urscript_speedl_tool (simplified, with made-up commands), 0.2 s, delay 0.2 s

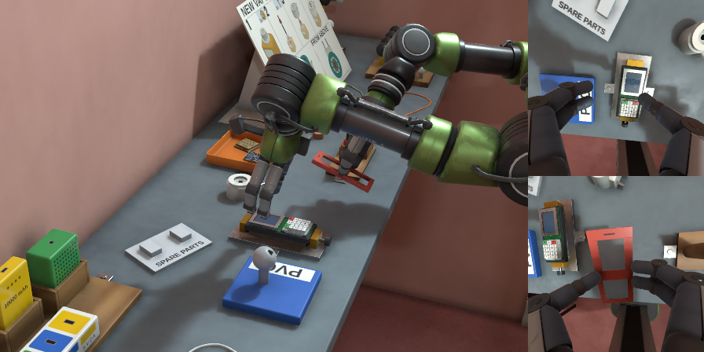R 157 636 1157, -37 93 -5, 29 17 94, 38, tips 0 -28 130, 12 27 131, -12 27 131. L 19 620 1023, -19 98 3, 34 4 94, 60, tips 0 39 138, 12 -38 140, -12 -38 140. Camera 712, 1 49 87, 100 -2 0

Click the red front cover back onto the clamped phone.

right: speedl(in_tool([0.083, -0.190, 0.072, -0.44, -0.58, 0.01]), a=5)
right: rq_move(210)
right: set_thumb([0.000, 0.000, 0.000])
right: set_index([0.000, 0.000, 0.000])
right: set_middle([0.000, 0.000, 0.000])
left: speedl(in_tool([-0.046, -0.219, -0.042, 0.28, 0.38, 0.01]), a=5)
left: rq_move(114)
left: set_thumb([0.000, 0.000, 0.000])
left: set_index([0.000, 0.000, 0.000])
left: set_middle([0.000, 0.000, 0.000])
